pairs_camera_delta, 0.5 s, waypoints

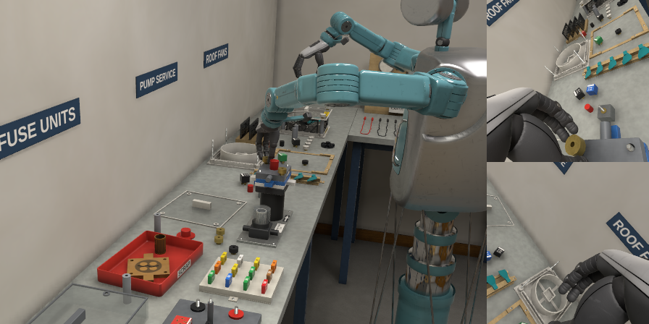R 235 -304 2048, -4 95 32, -100 -4 -2, 36, tips 14 21 124, 24 72 125, 6 73 125. L 69 -15 1688, -4 95 31, 35 30 -89, 30, tips 15 -25 124, 24 -69 125, 7 -69 125. Base. Camera 699, 4 -95 -32

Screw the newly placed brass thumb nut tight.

R: position x=+0 y=+0 z=+0 grip=-1 thumb thumb_x=+0 thumb_y=+0 thumb_z=+0 index index_x=+0 index_y=+0 index_z=+0 middle middle_x=+0 middle_y=+0 middle_z=+0 | L: position x=+0 y=-1 z=+2 rotation rx=+2.0 ry=-40.9 rz=-13.9 thumb thumb_x=+0 thumb_y=+0 thumb_z=+0 index index_x=+0 index_y=+0 index_z=+0 middle middle_x=+0 middle_y=-1 middle_z=+0 | base forward=+0 left=+0 turn_left=+0.0
